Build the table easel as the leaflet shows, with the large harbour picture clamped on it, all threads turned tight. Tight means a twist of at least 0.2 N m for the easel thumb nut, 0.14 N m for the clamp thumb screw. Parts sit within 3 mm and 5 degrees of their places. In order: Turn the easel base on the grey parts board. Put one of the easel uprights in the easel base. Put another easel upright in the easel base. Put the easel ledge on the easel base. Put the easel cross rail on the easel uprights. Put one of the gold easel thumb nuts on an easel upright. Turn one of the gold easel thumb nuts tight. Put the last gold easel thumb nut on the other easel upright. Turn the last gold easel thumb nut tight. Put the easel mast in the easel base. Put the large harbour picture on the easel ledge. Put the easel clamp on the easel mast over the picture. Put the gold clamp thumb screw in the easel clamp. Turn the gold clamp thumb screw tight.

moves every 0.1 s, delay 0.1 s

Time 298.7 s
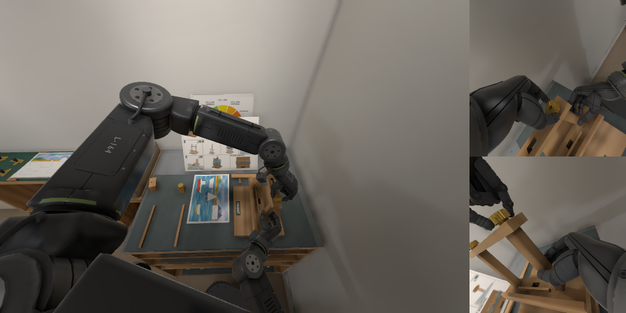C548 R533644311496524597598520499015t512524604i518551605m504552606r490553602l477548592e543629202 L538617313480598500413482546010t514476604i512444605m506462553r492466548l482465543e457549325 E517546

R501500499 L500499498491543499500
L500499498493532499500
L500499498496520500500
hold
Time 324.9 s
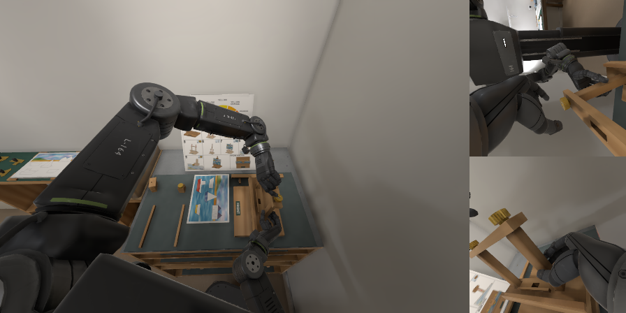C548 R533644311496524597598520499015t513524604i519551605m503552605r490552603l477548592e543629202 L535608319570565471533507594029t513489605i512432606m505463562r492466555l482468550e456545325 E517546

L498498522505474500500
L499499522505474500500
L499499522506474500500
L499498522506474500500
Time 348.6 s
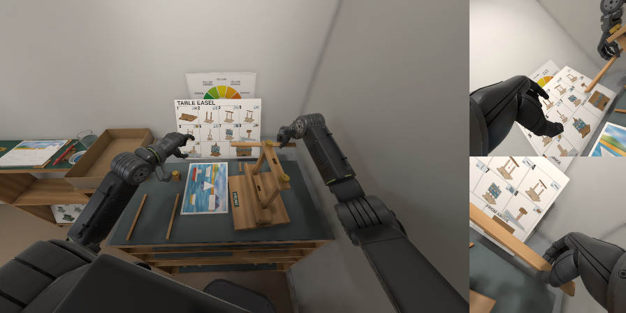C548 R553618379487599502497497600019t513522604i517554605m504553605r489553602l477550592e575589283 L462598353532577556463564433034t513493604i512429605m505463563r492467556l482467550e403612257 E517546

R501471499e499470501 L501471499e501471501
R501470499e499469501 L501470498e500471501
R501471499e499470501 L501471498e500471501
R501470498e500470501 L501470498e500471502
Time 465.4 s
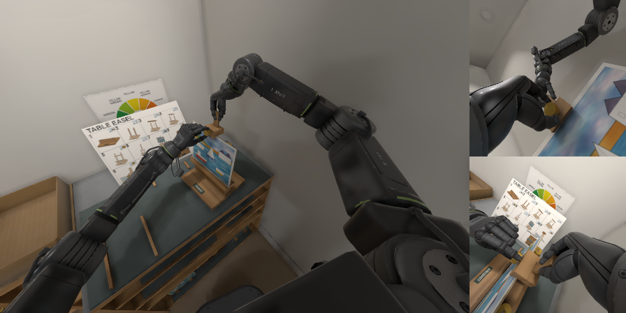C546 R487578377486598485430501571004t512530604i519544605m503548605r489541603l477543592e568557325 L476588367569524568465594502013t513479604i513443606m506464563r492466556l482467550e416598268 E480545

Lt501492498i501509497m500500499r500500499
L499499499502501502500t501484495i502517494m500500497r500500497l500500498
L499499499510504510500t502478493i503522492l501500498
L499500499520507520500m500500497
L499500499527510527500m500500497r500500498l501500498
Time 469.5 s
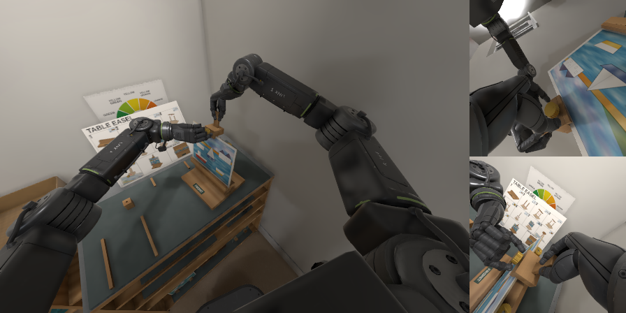C546 R487578377486598485430501571004t511530604i518544605m502548605r489541603l477543592e568557325 L476588367569525568427528563021t513484604i513437605m505463562r492466555l482467549e418579280 E480545

L498500499456484455500t500497500i500502500
L498500498463486462500t500495500i500504500
L498500498472490471500i500504500
L499500498483494482500t500496500i500504500
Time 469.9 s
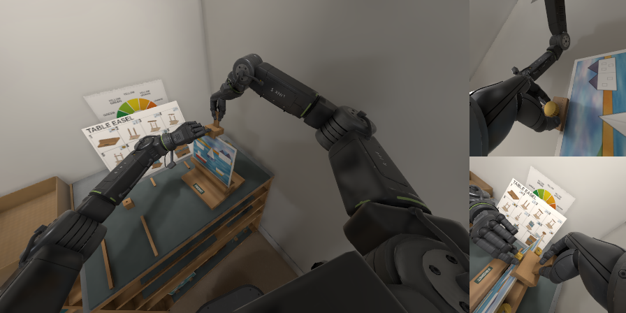C546 R487578377486598485430501571004t511530604i518544605m502548605r489541603l477543592e568557325 L476588367569525568443577529015t513480604i513440605m505464562r492466555l482467550e417591274 E480545

Lt500496500i500504500
L500500499497498496500t500496500i500504500
Lt500498500i500499500
Lt501493498i501508498m500500499l501500499
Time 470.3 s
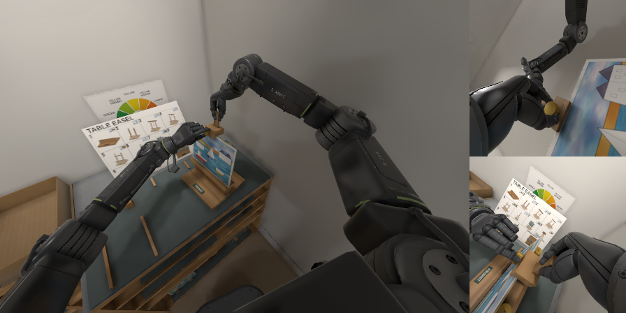C546 R487578377486598485430501571004t511530604i518544605m502548605r489541603l477543592e568557325 L476588367569525568449583522012t513478605i513441606m505464562r492466555l482467550e416593272 E480545

Lt501485495i502516495m500500497r500500498l501500498
L499499498502501502500t502479492i503523492
L499499498511504510500t502480493i503521493m500500497r500500497l501500498
L499499498520507519500t502480493i503521493m500500497l501500498
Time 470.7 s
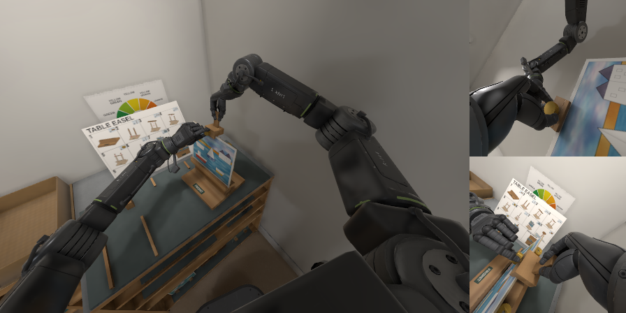C546 R487578377486598485430501571004t511530604i518544605m502548605r489541603l477543592e568557325 L476589367569524568447582524010t513476604i513443605m505463559r492466553l483467548e417592273 E480545

L499499499521508521500r500500498
L500499499517506518500m500500497r500500498l500500498
L499499499510504511500
Lm500500497r499500498l500500498
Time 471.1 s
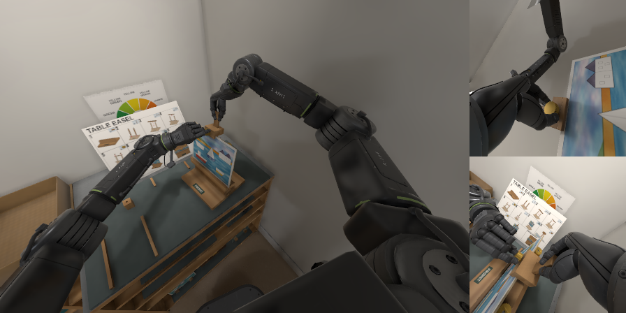C546 R487578377486598485430501571004t511530604i518544605m502548605r489541603l477543592e568557325 L476588367569524569435563543010t513476604i512443605m505463556r492466551l483467546e417587276 E480545

L499499498
Lm500499498r500500498l500499499
hold
hold
hold
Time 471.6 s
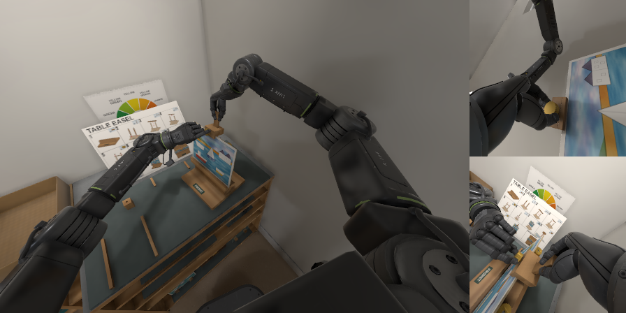C546 R487578377486598485430501571004t511530604i518544605m502548605r489541603l477543592e568557325 L476588367569524568435561544010t513476604i512444605m505462553r492466548l482466543e418586276 E480545

Lm500500499r500499499l500499499
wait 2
R499499498 L499499496505502505500
R500499496 L500499495511503511500r499499499
R500499495 L500499494515505515500
R501499494 L501499493518506518500
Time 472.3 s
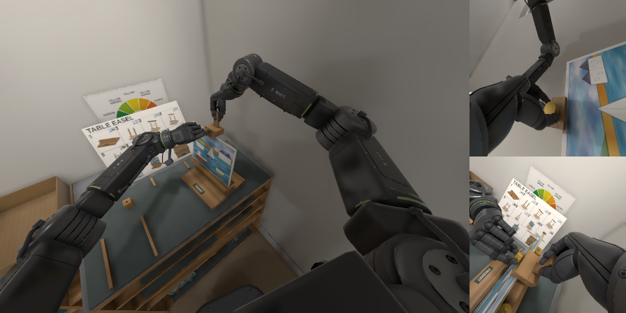C546 R487578376486598485430501571004t511530604i518545605m502548605r489541603l477543592e568557325 L476588366569524569431552550010t513476604i512444605m505462552r491465547l482465543e417585277 E480545

Rt504520491i498489495m502493497 L501499494523508523500
L500499495528510528500
L500499497530511531500
L499499497528511529500
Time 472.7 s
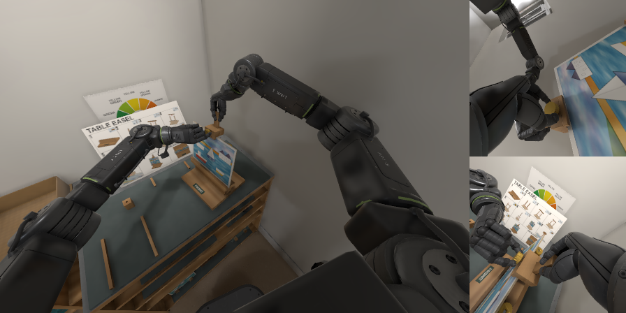C546 R487578375486598485430501571004t511530604i518545605m502549605r489541603l477543592e569557324 L476588365568523569427517566010t513476604i512444605m505462552r491465547l482465543e416579279 E480545

L499499497522509524500
L499499497516506517500t501484495i503516495r500499500
Lt500494499i501505499
Lt500501500i500499500r500501500
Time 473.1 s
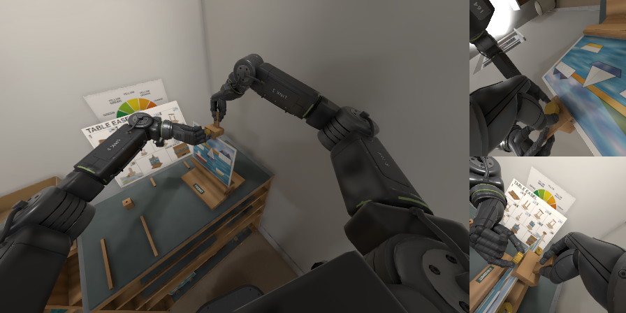C546 R487578375486598485430501571004t511530604i518545605m502549605r489541603l477543592e569557324 L476588365569524569432487572011t513477604i513444605m505463552r491464547l482465543e416574280 E480545

Lt500501500i500499500r500501500
Rt503513495i499492497m502494498 Lt500501500i500498500
L500499498t500501500i500498500e499487504
Lt500506500i500495500m500500502r500500501l500500501e496477504
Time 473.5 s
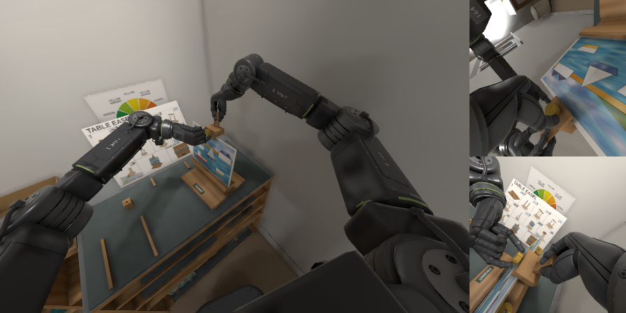C546 R487578375486598485430501571004t511530604i519545605m502549606r489541603l477543592e569557324 L476588365569524569433486573015t513480605i512441605m505463552r491465547l482465543e415573280 E480545

Lt500513499i500490500m500500505l500502502e495469504
L499499498500500500500m500502506r500501505l500501504e498466506
Lt500506500m500501506r500501504l500501503e501467506
Lm500500505e505466507
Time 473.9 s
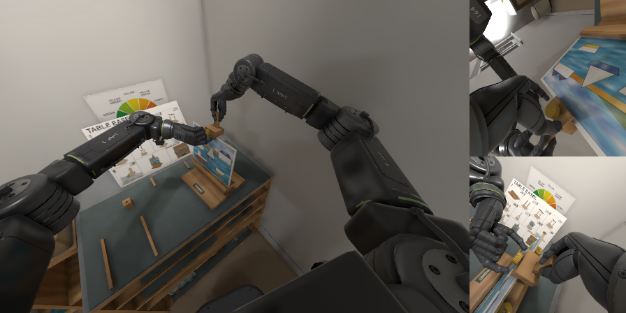C546 R487578375486598485430501571004t511530604i519545605m503549606r489541603l477543592e569557324 L477588365569524568433486573030t513491604i512432605m505464559r492466551l482467547e413563281 E480545

Re498499501 Lr500500502l500500501e508468506
Lt500499500l501500501e512469507
Re497500501 Lm500500501r500500502l501500501e514470507
Lr500500502l501500501e518469508
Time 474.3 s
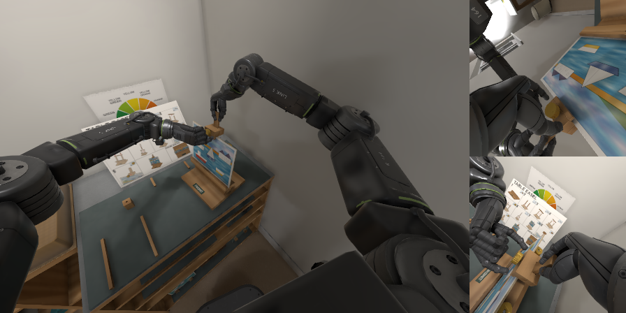C546 R487578375486598485430501571004t511530604i519545605m503549606r489541603l477543592e569557324 L476588365569524568433486573030t513490604i512431605m505463562r492466553l482467548e415554282 E480545

L498499498t500499500i500501500r500500502l500500502e519468506
L492497493500498499500
L488495488499496497500
L488496486497493492500e476501488
